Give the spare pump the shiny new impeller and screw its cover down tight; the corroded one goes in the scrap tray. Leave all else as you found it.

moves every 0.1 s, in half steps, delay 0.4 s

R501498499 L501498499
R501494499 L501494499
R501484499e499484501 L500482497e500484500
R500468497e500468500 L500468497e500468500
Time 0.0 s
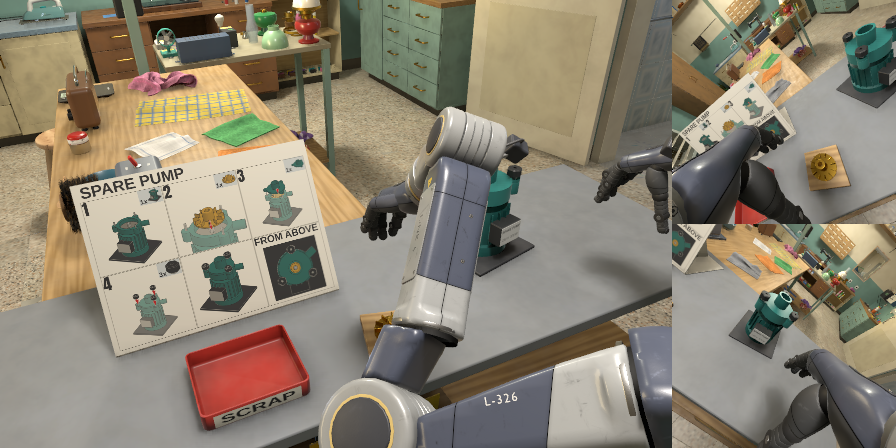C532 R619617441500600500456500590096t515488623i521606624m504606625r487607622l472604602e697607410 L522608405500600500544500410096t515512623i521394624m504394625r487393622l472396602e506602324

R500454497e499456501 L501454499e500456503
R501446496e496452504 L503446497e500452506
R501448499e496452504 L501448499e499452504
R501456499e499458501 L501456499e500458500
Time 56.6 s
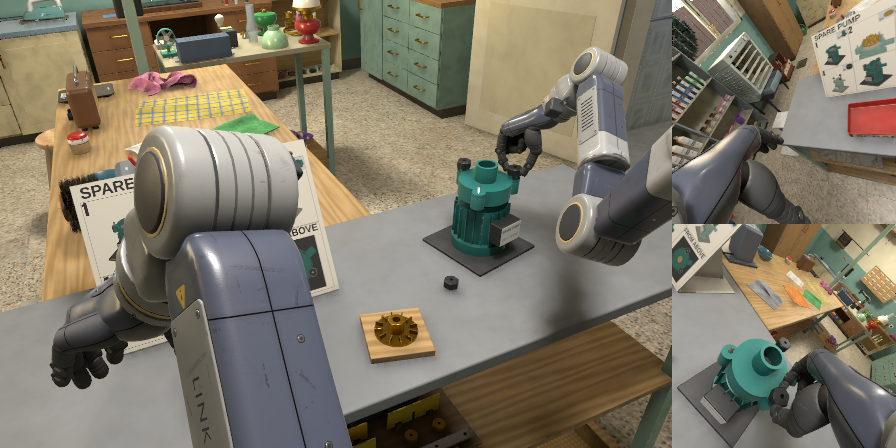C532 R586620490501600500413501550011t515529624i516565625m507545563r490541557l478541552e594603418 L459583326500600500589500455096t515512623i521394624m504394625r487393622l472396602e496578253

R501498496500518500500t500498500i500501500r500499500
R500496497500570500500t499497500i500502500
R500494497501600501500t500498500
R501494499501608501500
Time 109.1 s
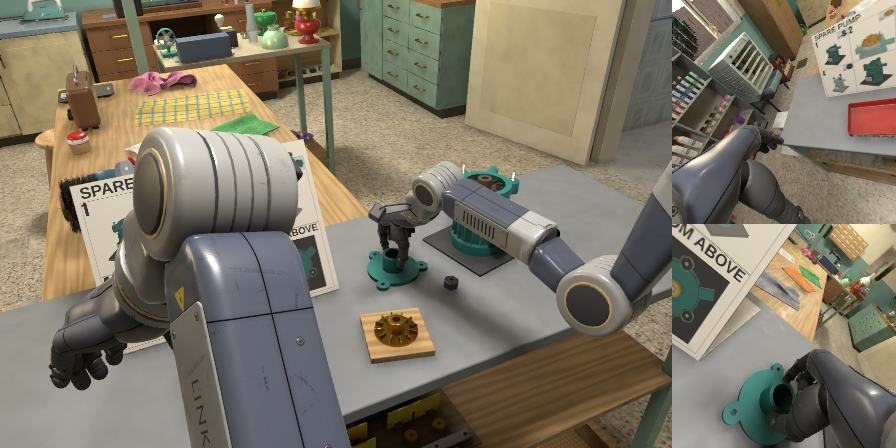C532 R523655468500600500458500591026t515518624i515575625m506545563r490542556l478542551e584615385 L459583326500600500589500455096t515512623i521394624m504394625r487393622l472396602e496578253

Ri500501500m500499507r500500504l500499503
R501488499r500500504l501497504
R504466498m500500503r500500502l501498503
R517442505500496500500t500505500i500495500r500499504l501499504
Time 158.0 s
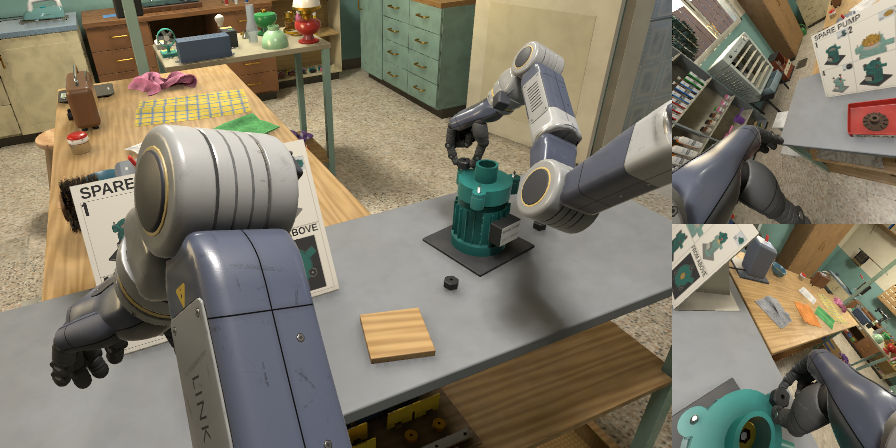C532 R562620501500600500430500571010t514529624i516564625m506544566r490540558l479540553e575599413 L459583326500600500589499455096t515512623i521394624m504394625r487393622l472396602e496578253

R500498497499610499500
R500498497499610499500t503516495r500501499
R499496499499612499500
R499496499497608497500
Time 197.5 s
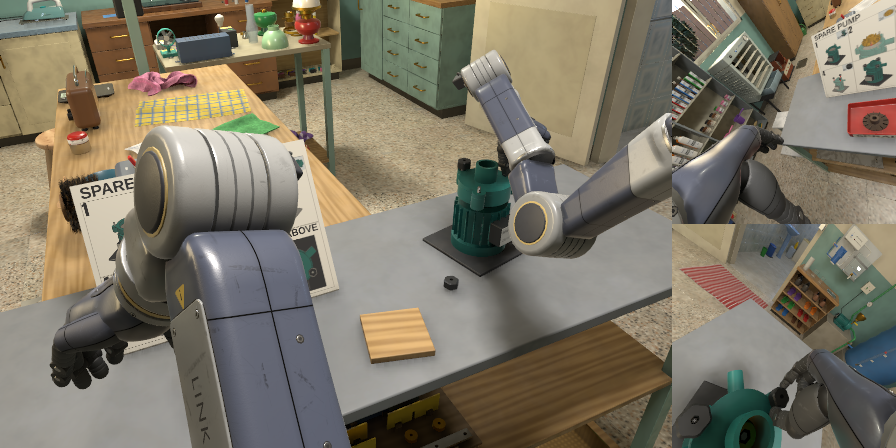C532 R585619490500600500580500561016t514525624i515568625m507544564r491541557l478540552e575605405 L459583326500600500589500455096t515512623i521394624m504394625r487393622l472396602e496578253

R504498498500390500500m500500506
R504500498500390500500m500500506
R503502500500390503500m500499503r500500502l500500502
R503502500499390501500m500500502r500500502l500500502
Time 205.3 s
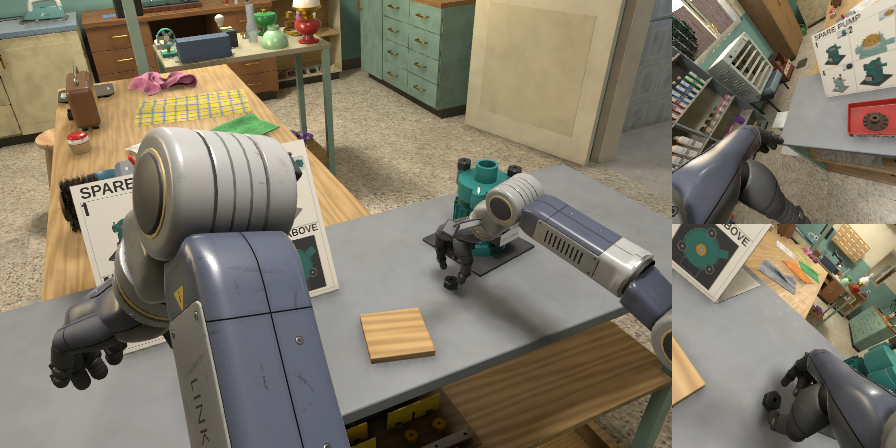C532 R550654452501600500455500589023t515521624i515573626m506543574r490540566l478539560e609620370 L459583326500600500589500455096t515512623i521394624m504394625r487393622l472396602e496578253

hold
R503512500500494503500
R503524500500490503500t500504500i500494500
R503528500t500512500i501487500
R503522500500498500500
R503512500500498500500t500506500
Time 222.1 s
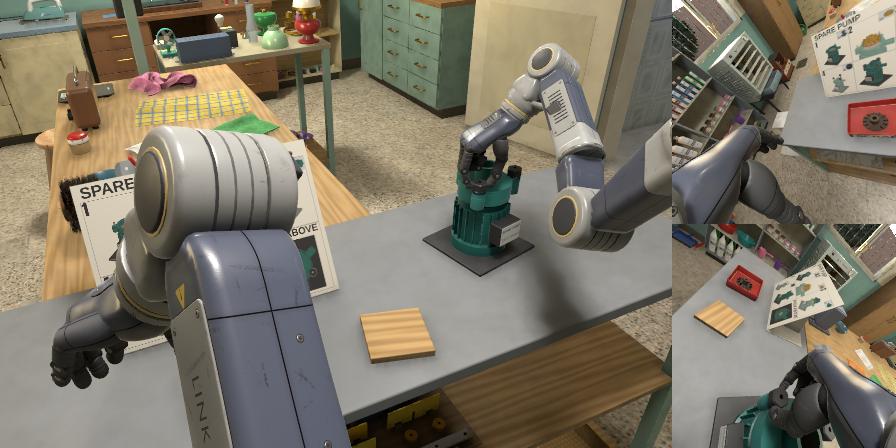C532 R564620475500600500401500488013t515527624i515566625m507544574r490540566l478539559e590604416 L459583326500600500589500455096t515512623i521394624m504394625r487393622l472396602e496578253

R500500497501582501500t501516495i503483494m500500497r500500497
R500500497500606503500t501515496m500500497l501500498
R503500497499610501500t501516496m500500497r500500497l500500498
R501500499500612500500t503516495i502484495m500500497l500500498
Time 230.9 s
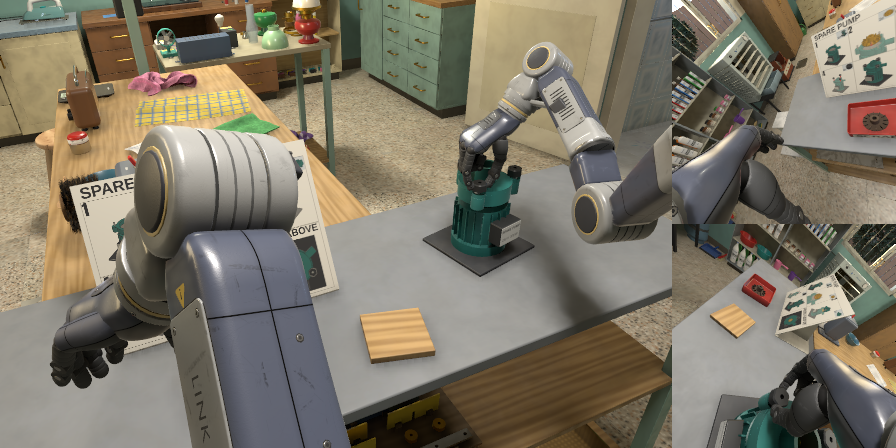C532 R564620475500600500400500500010t514529624i515564625m507544570r490540562l479540555e599608412 L459583326500600500589500455096t515512623i521394624m504394625r487393622l472396602e496578253

R503498497501610501500
R503498497500610500500m500500497l500501499
R501500499500610500500t504516495m500501498r499501499l500501499
R500498497500612500500
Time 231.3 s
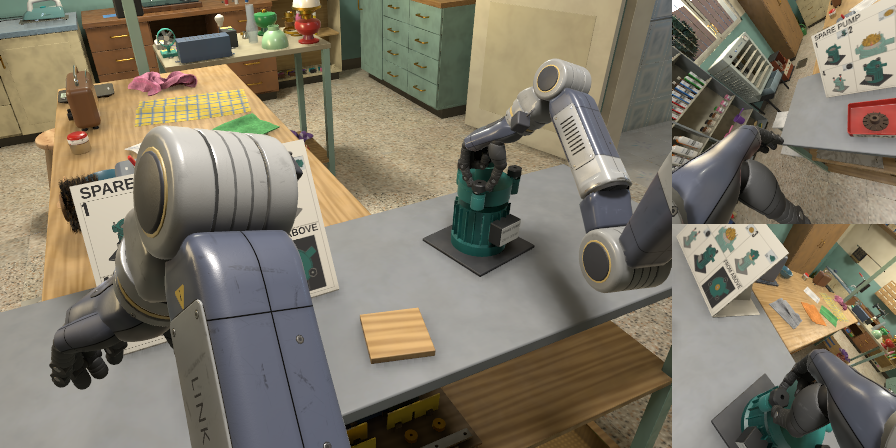C532 R564620475500600499433501574010t514529624i515564625m507544567r491540559l479540553e597615397 L459583326500600500589499455096t515512623i521394624m504394625r487393622l472396602e496578253

R500498497500612500500e454478531
R499498499499612499500r500501499l500501499
R500498497499610499500
R500498497499598499500
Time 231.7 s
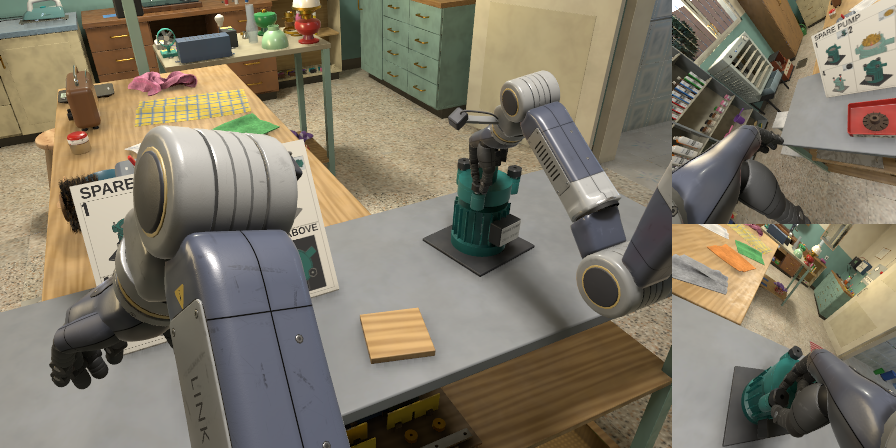C532 R565620475499600500509500600010t514529624i515564625m507545563r490541557l479541552e592615395 L459583326500600500589500455096t515512623i521394624m504394625r487393622l472396602e496578253

R500496500499584501500e421452522
R500496500499574501500t502514496i502485495r500501500e404444502
R500498497499548499500t502507499i501494499e425454495
R498498496499514499500t501500500i500501500r500499500
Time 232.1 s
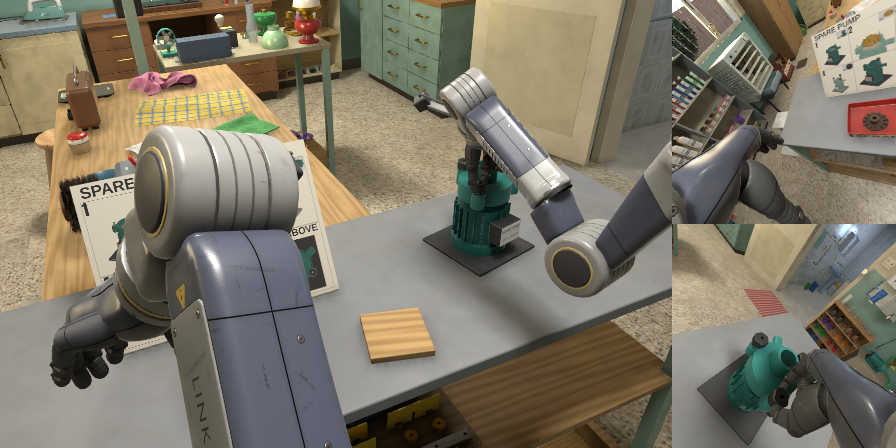C532 R565620475500600501573500568011t515529624i515564625m507545563r490542556l478542551e583610401 L459583326500600500589500455096t515512623i521394624m504394625r487393622l472396602e496578253

R500496497497464500500t501498500i500502500r500499500e505514477
R501496499497418500500t500497500i500503500
R500496497500394500500t500497500i500502500
R500494497500390500500t500497500i500502500
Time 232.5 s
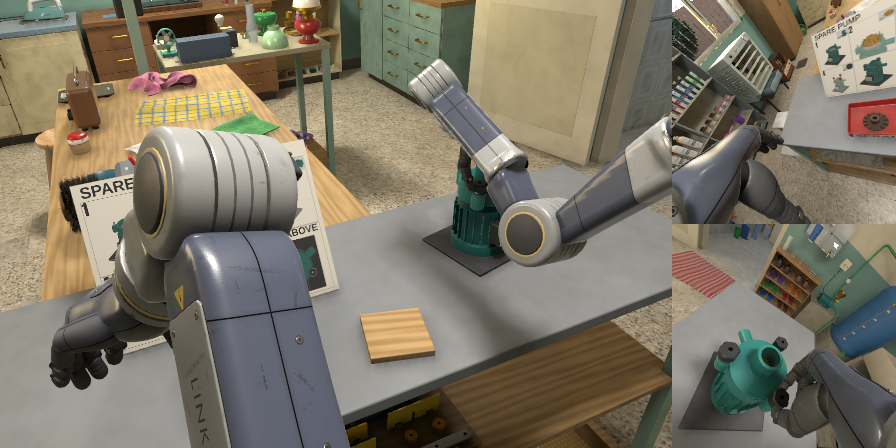C532 R565620475500600501598499521011t514528624i515564626m507545563r490543556l478542551e566600403 L459583326500600500589500455096t515512623i521394624m504394625r487393622l472396602e496578253

R501494499500390500500t500499500
R503496500501390499500
R503498500503392500500m500499504r500500503l500499501
R503498500500392500500m500499505r500499504
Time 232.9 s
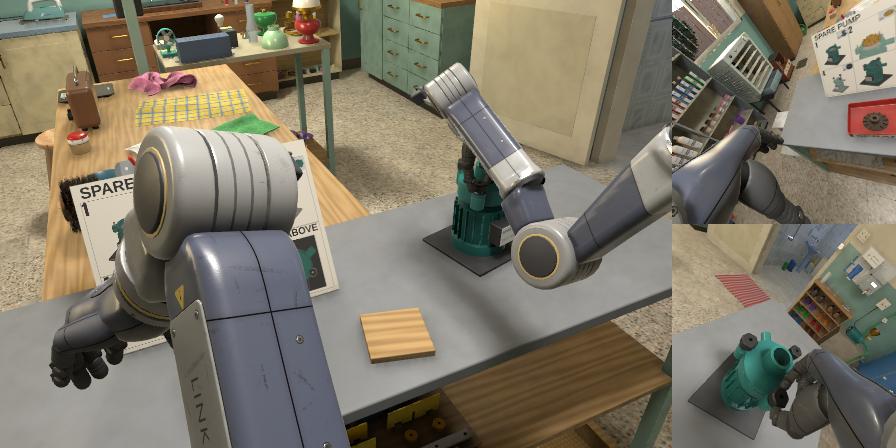C532 R564619475500600500568500574016t515525624i515569626m507545563r490542556l478542551e576610394 L459583326500600500589500455096t515512623i521394624m504394625r487393622l472396602e496578253

R503498500499390501500m499500506l501498505
R503500500499390501500m499500506r500499506l500499503
R503504500500390500500m499500505l500500504
R503504500500390500500m500499504r500500504l500499504
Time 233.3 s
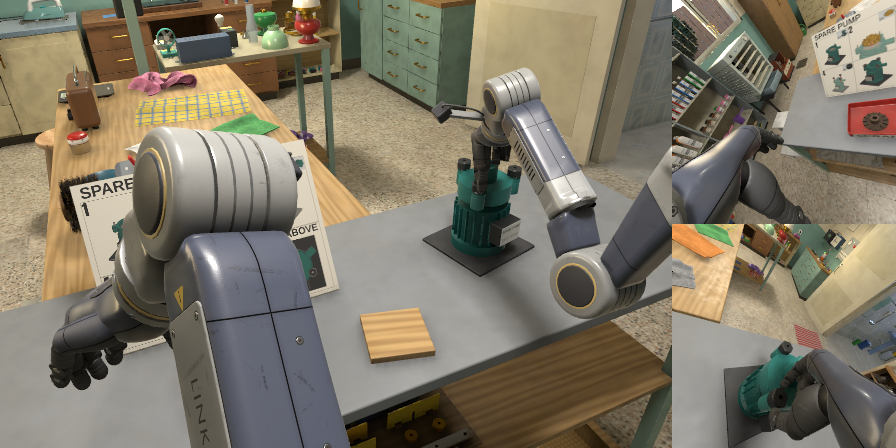C532 R564618475501600500503500600017t515524624i515569626m507545564r490542556l478542551e585614391 L459583326500600500589499455096t515512623i521394624m504394625r487393622l472396602e496578253

R503504500499390501500m500500502l501499504
R503502500499392501500t500502500i500496499m500500502r500500502l501499503
R504502498499410501500t500504501i500494500
R504500498499432501500t500504500l500500501
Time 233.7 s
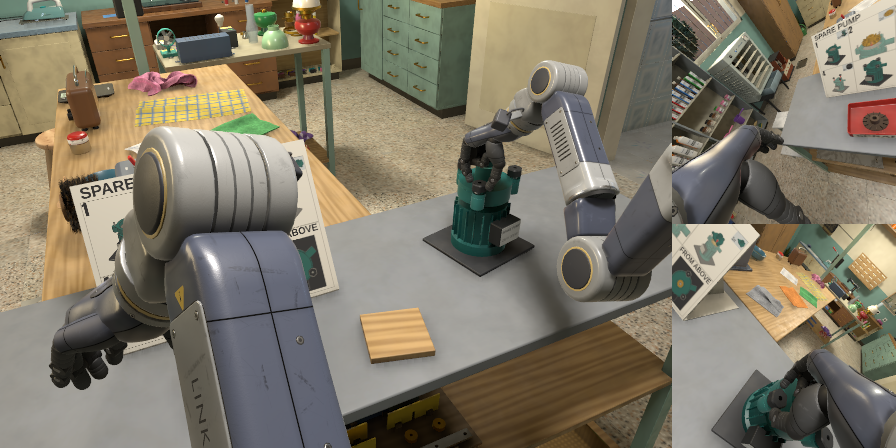C532 R564619475501600501422500562017t515524624i515570626m506544572r490540564l478540555e589611402 L459583326500600500589500455096t515512623i521394624m504394625r487393622l472396602e496578253

R501498499500444500500t500505500i500496500e529476545
R500498500500446500500t500503499e559480545
R504502498499464499500t500510497i501491497m500500498r500500498l500500499e553484534
R504502498499486499500t500516495i502485495m500500497r500500497l501500497
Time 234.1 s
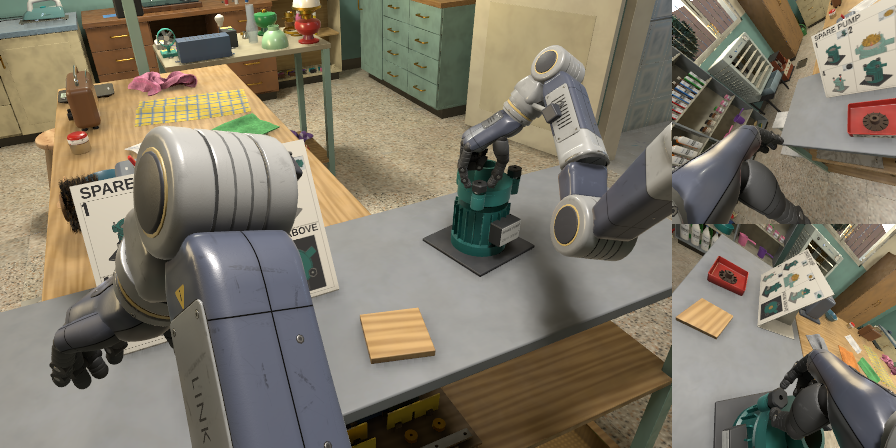C532 R564620475500600501400500494013t515526625i515566626m506543574r490540566l479539559e591604416 L459583326500600500589500455096t515512623i521394624m504394625r487393622l472396602e496578253

Rt500517495i503482494
Ri503482494m500500497r500500497l501501497
Ri503481494m500500497r500500497l501500497
R501500499501524501500t502528490i505471488m500500497
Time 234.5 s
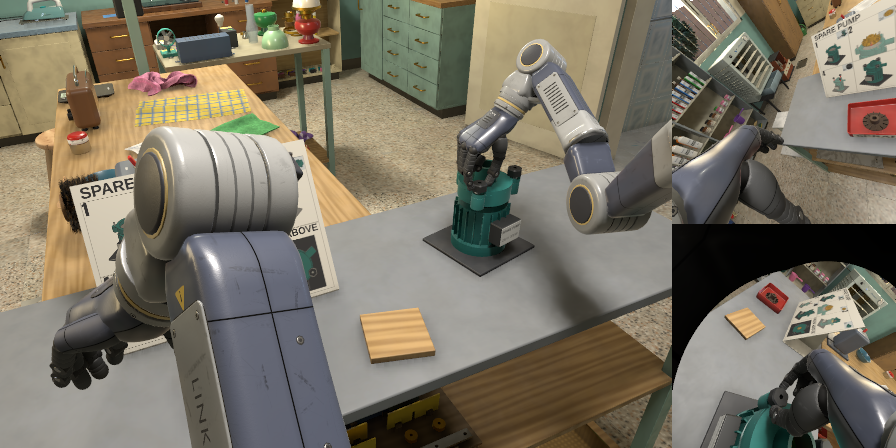C532 R564620475500600500407501463010t515529624i515565626m506544573r490540565l479539559e600601422 L459582326500600500589500455096t515512623i521394624m504394625r487393622l472396602e496578253

R501500499501556501500t504536484i507464482m500500497r500500497l500500498
R503498497500576500500t505537483m500500497l500500498
R503498497500584500500t507537483i505464481m500500497r499500497
R501500499500584500500m500500497r499501498l500501498
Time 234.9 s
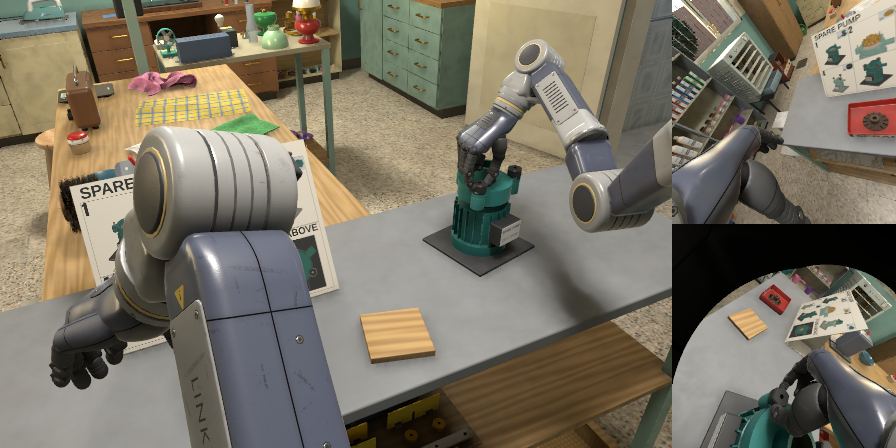C532 R564620475500600500406500465010t515529624i515564625m506544570r491540561l479539555e600602421 L459583326500600500589499455096t515512623i521394624m504394625r487393622l472396602e496578253

R501498499501584501500m500500497
R501498499501584501500
R501500499499584501500t509537483m500501498r500501499l500501499
R501498499499584501500
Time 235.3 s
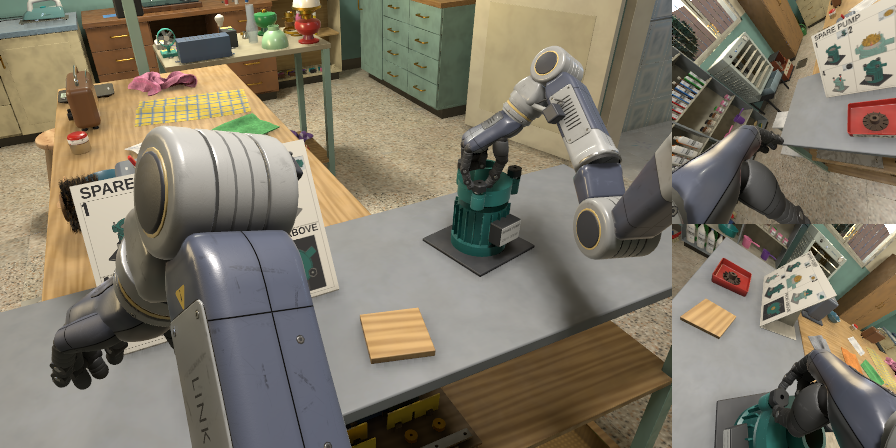C532 R564620475500600500402500521009t512530624i516563625m506544566r490540558l479539553e599610409 L459583326500600500589499455096t515512623i521394624m504394625r487393622l472396602e496578253

R501498499500584500500
R501498499500580500500i506465482r500501499l500501500
R500498497500574500500
R501498499500570500500
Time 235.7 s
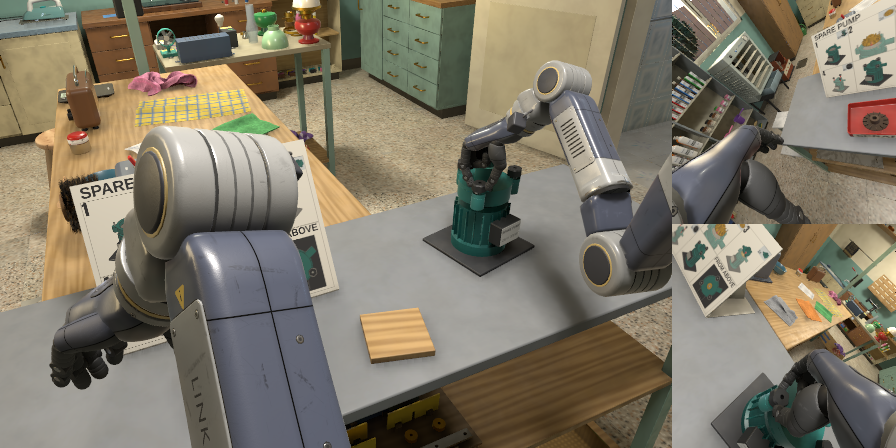C532 R564620475500600500434500575009t512530624i516564625m506544563r490541557l478541551e597615397 L459583326500600500589500455096t515512623i521394624m504394625r487393622l472396602e496578253

R501498499500568500500t510536483r500501499
R501498499500570500500
R503498497500570500500
R503498497500570500500
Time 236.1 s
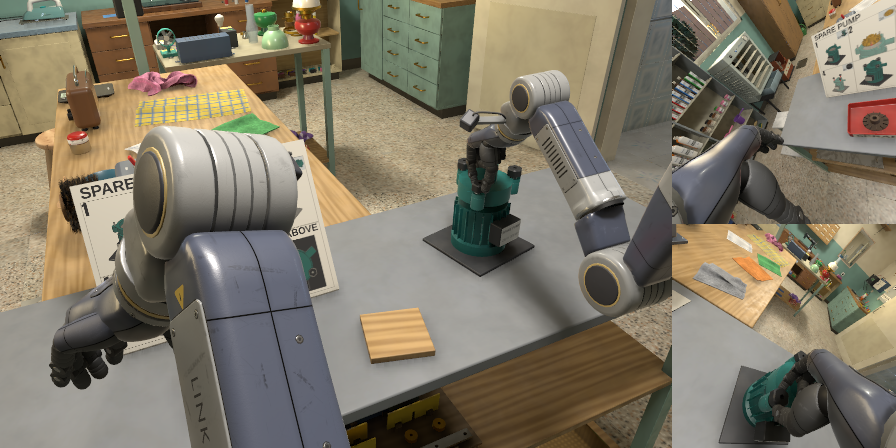C532 R564620475500600500486500599009t512530624i516564625m506545563r490542556l478542551e594616394 L459583326500600500589500455096t515512623i521394624m504394625r487393622l472396602e496578253

R503498497500570500500t514535484i506466483
R503498497500550500500
R504498496499522499500t517535484
Rt519534484i506467484
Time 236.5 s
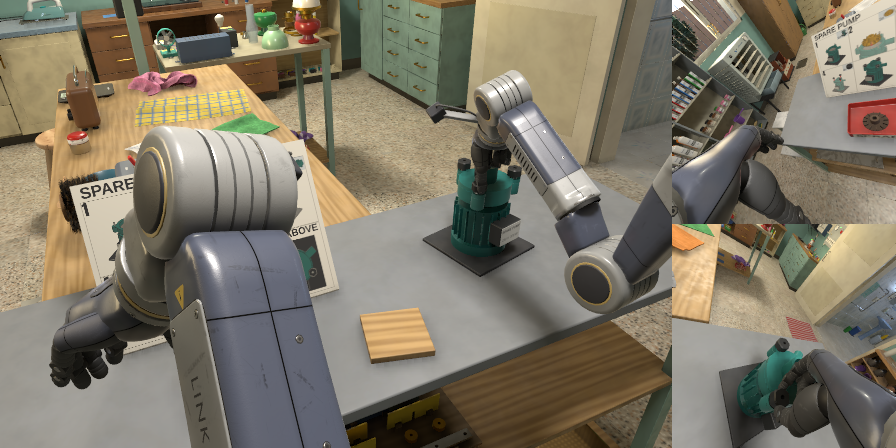C532 R564620475500600500536500593008t509530623i517563625m506545563r490543556l478542551e588613397 L459583326500600500589500455096t515512623i521394624m504394625r487393622l472396602e496578253

Rt519534485i505468485
R503498497500500500500
hold
hold
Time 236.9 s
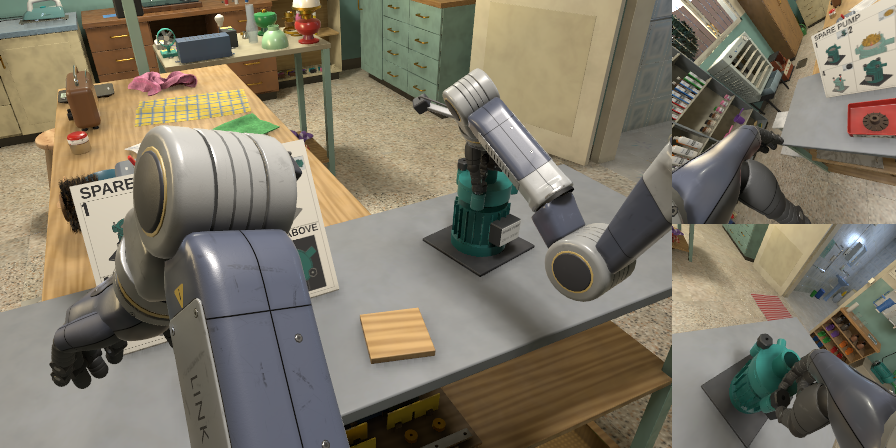C532 R564620476500600501561499579008t507531623i516563625m506545563r490543556l478542551e585611399 L459583326500600500589499455096t515512623i521394624m504394625r487393622l472396602e496578253

Rt519534485
hold
R501498499499494501500t511518495i501483494
R503498497499478501500t499500500i500499500
